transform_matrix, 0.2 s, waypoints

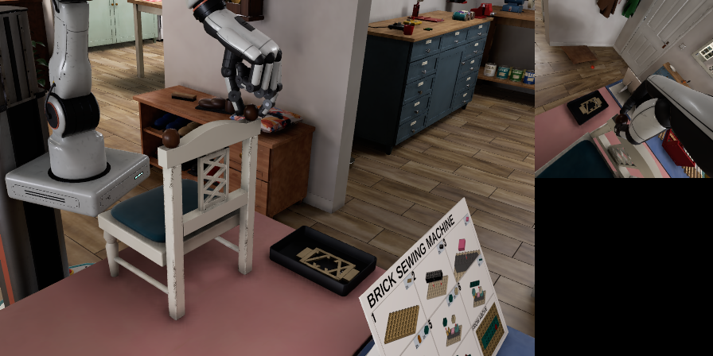R 636 -173 1144, 0 0 -100, 100 8 0, 10, tips 19 44 176, 23 89 177, 9 63 96, -14 57 86, -30 57 78. Base. Camera 955 -1099 1460, -26 86 -44, 95 31 5
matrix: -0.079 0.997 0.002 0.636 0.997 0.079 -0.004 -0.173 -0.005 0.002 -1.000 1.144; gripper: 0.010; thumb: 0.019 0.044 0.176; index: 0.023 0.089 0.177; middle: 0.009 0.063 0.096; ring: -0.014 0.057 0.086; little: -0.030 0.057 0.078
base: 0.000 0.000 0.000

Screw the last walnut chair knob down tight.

matrix: 0.078 0.997 0.009 0.636 0.997 -0.078 -0.009 -0.173 -0.008 0.010 -1.000 1.144; gripper: 0.000; thumb: 0.024 0.061 0.171; index: 0.024 0.075 0.173; middle: 0.009 0.063 0.092; ring: -0.014 0.058 0.082; little: -0.030 0.058 0.075
